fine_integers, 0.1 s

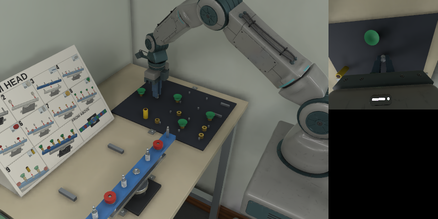R 649 -137 23, 0 0 -100, 0 -100 0, 12. Base. Camera 97 761 738, 40 -69 -60, -86 -51 2
64856,-13726,2321,31415,-68,-47,1221,0,0,0

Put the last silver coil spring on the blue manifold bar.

64320,-13003,2808,31415,-70,-49,24,1,9,2
